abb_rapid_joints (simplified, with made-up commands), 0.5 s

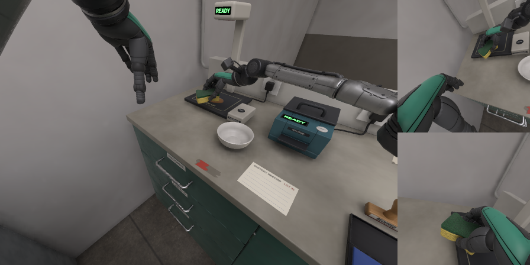R joints 113 30 -100 61 111 -32 10, 766 -82 86, 15 42 -90, 91 29 28, 44, tips 16 38 126, 21 98 125, 4 97 125, -13 97 121, -27 96 107. L joints 102 30 -48 107 60 -115 57, 524 92 223, 0 0 -100, -100 0 0, 96, tips 15 12 123, 21 -106 124, 4 -106 125, -13 -107 122, -28 -104 102. Torso joints 145. Camera 207 -5 343, 78 -4 -62, -5 -100 1
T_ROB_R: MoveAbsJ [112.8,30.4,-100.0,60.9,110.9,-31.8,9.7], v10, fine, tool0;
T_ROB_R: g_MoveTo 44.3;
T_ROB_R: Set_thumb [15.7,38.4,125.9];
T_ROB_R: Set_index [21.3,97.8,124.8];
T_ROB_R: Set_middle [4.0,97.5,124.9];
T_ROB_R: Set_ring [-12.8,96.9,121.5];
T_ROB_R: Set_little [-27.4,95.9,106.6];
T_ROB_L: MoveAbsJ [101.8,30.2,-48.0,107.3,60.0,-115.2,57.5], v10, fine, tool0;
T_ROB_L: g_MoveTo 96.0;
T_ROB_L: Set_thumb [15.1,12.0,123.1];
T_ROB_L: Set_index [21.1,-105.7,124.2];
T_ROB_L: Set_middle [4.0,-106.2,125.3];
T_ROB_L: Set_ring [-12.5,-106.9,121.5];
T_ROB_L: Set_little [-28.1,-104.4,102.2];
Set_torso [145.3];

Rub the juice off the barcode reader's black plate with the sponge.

T_ROB_R: MoveAbsJ [118.9,20.5,-118.3,52.4,92.3,-24.1,50.5], v150, fine, tool0;
T_ROB_R: g_MoveTo 29.3;
T_ROB_R: Set_thumb [15.9,44.9,124.0];
T_ROB_R: Set_index [21.4,95.2,125.3];
T_ROB_R: Set_middle [4.0,95.0,125.0];
T_ROB_R: Set_ring [-12.7,96.1,121.8];
T_ROB_R: Set_little [-27.2,95.8,107.0];
T_ROB_L: MoveAbsJ [101.6,30.3,-48.1,107.4,60.0,-115.0,57.5], v10, fine, tool0;
Set_torso [146.6];
